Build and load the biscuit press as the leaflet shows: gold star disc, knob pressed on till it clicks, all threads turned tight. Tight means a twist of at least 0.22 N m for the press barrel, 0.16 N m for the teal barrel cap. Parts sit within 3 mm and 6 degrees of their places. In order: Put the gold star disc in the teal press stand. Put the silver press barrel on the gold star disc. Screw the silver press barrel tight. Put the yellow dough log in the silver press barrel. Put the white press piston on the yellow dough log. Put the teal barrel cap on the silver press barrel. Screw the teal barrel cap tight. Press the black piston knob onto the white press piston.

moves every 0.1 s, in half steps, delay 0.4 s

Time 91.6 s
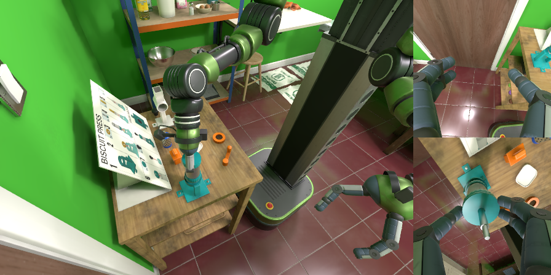C549 R489614332501599513506487599050t500464645i512531646m488531647e541550411 L571603280426557465457500590082t500550646i512451647m488451647e631562369

hold
hold
hold
R500498500498494499500t500510499i500491498m500492498
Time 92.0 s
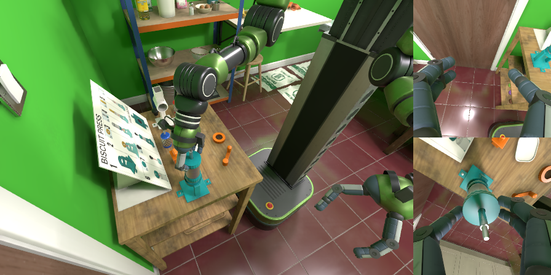C549 R489614332504599509541490591050t500464645i512531646m488532647e544552413 L571603280426557465457500590082t500550646i512451647m488451647e631562369

R500498500498484499500t500503500i500497500m500497500
R500498500500456500500t500499500i500501500m500501500
R502498501500426500500t500498500i500502500m500502500
R502498501500392500500t500496500i500502500m500503500
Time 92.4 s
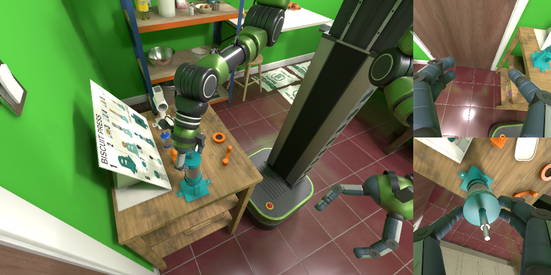C549 R489614332504599510543489589050t500465645i512532646m488532647e544552412 L571603280426557465457500590082t500550646i512451647m488451647e631562369

R504498501500370500500t500496500i500503500m500503500
R504498501498356499500t500495500i500505500m500505500
R504498501498348499500t500498500
R502498501496346499500
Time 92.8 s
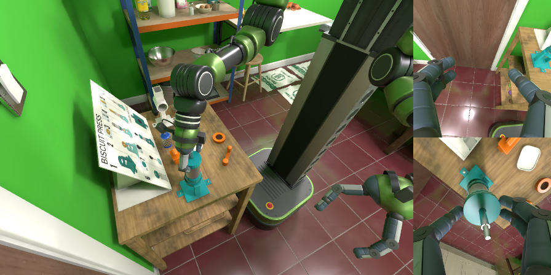C549 R489614332502599511520489597055t500463645i512534646m488535647e543551412 L571603280426557465457500590082t500550646i512451647m488451647e631562369

R504496501496346499500t500501500i500502500
R504496501499346497500
R503496503499346497500
R503496503501346498500
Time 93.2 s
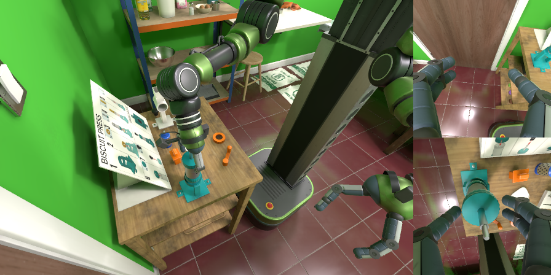C549 R489615332493599510447488584063t500458645i512538646m488539647e538548409 L571603280426557465457500590082t500550646i512451647m488451647e631562369

R505496504501346498500
R505496504501346498500
R504496506503346499500
R502496505503346499500
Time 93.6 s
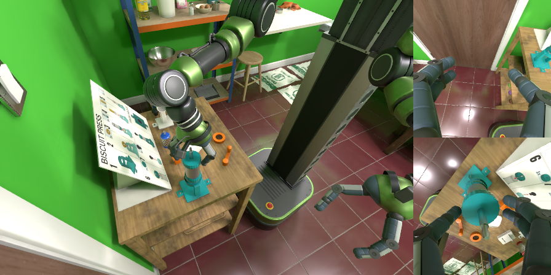C549 R489615332488599502402488518063t500459645i512539646m488540647e532540401 L571603280426557465457500590082t500550646i512451647m488451647e631562369

R502498505503346499500
R500498504503346499500
R502498507503346499500
R500498506504346501500
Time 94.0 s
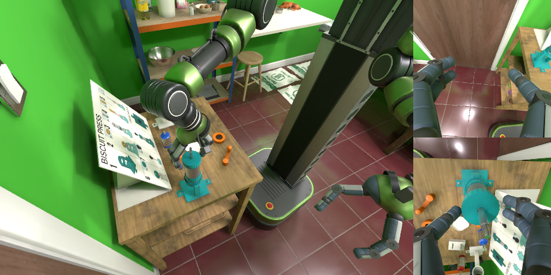C549 R489615332490599493421488440063t500459645i512540646m488540647e529532393 L571603280426557465457500590082t500550646i512451647m488451647e631562369

R500498506504346501500
R500496504504346501500
R499496504502346501500
R499496504501346503500
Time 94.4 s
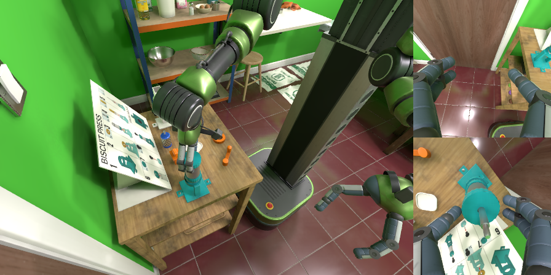C549 R489615332499599488491488401063t500459645i512540646m488540647e532532390 L571603280426557465457500590082t500550646i512451647m488451647e631562369

R499498504501346503500
R499498504501346503500
R499498504501346503500
R499498504499346502500
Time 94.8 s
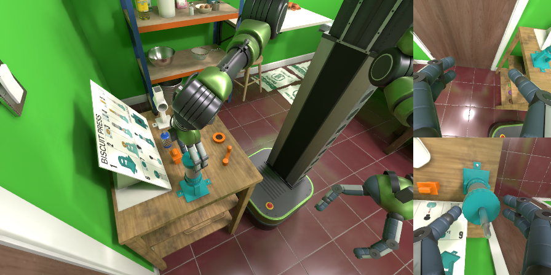C549 R489614331508599491567488426063t500459645i512540646m488540647e539540395 L571603280426557465457500590082t500550646i512451647m488451647e631562369

R499498502499350504500
R497498501497370503500
R498498499497398503500
R497498501497434503500
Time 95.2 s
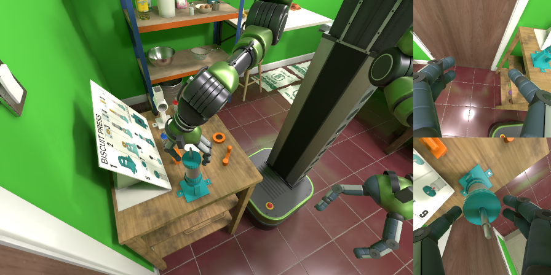C549 R489614331512599501599488499063t500459645i512540646m488540647e544547404 L571603280426557465457500590082t500550646i512451647m488451647e631562369

hold
hold
hold
hold
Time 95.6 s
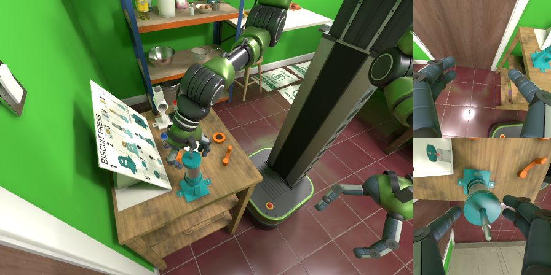C549 R489614331509599507578489562063t500459645i512540646m488540647e545551410 L571603280426557465457500590082t500550646i512451647m488451647e631562369

hold
R501498503500502500500t500504500i500496500m500496500
R501498503500506500500t500505500i500495500m500495500
R501498503500520500500t500505500i500495500m500495500
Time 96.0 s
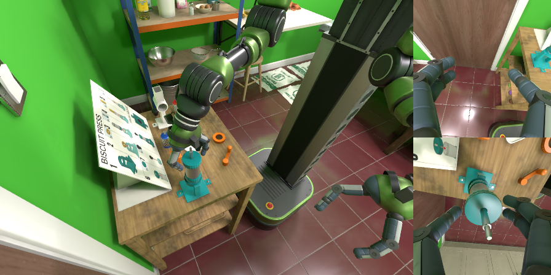C549 R489614331507600507571490570063t500459645i512540646m488540647e545552412 L571603280426557465457500590082t500550646i512451647m488451647e631562369

R501498503500538500500t500505500i500495500m500495500
R500498504500576500500t500505500i500495500m500495500
R500500504501612498500t500501500i500499500m500499500
R500500504500640500500t500505499i500497499m500496499
R500500504500652500500t500511498i500493499m500493499
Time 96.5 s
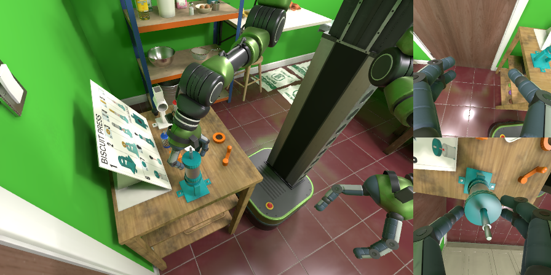C549 R489614331508599507575490565055t500464645i512535646m488536647e546552411 L571603280426557465457500590082t500550646i512451647m488451647e631562369

R500498504501658503500t500514497i500491498m500490498
R500498504501660503500i500491499
R500498504501660503500t500514497i500490498m500490498
R501498503502660501500i500490499
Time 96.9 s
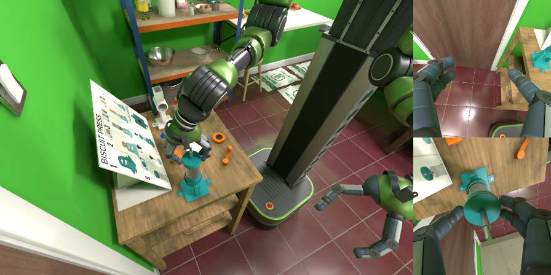C549 R489614332511599503596489524053t500464645i512534646m488534647e545550408 L571603280426557465457500590082t500550646i512451647m488451647e631562369

R501498503502660501500
R501496503500660500500
R501498503501660498500
R501498503501660498500
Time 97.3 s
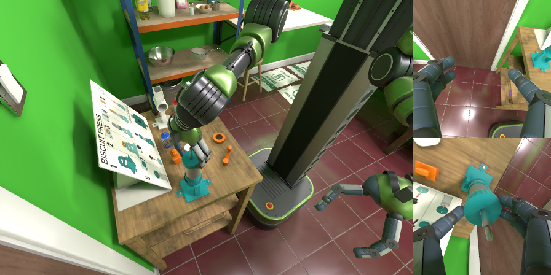C549 R489615332508599492575489435050t500466645i512533646m488534646e542544400 L571603280426557465457500590082t500550646i512451647m488451647e631562369

R501498503501660498500
R501496503501662498500
R502496501499662497500
R502498501499662497500
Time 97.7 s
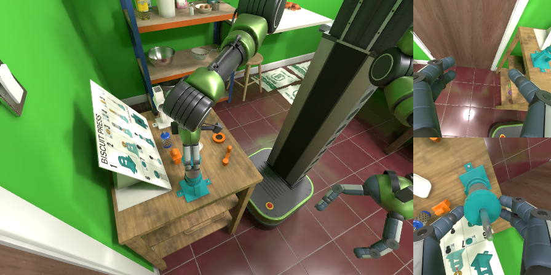C549 R489615332499599488501488401050t500466645i512533646m488533646e535535392 L571603280426557465457500590082t500550646i512451647m488451647e631562369

R500498500497660497500
R499498502497660497500
R500498500497660497500
R500498500496662499500
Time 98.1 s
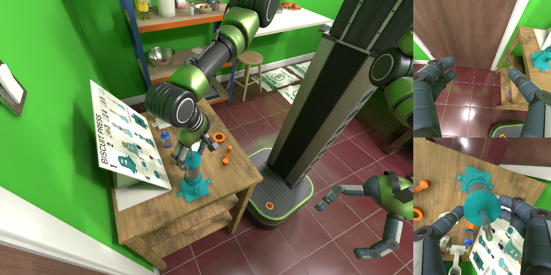C549 R490615332490599493425488435050t500465645i512533647m488533646e530531391 L571603280426557465457500590082t500550646i512451647m488451647e631562369

R499498502496662499500
R499498502496662499500
R499498502494662498500
R499498502496662500500
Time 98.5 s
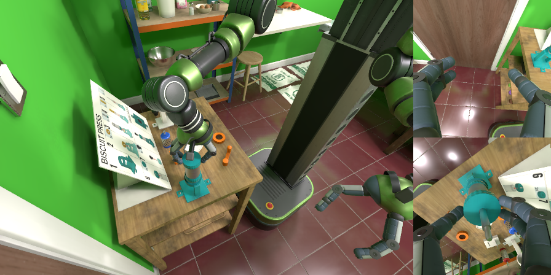C549 R490615331488599503402488513050t500465645i512532647m488533646e530537398 L571603280426557465457500590082t500550646i512451647m488451647e631562369

R499498502496660500500
R499498502495656502500
R499498502495634502500
R499498502495606502500
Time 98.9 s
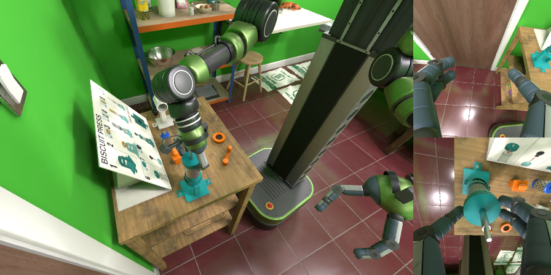C549 R489615331493599510437488577050t500465645i512532647m488533646e536546406 L571603280426557465457500590082t500550646i512451647m488451647e631562369

R499498502495568502500
hold
hold
hold
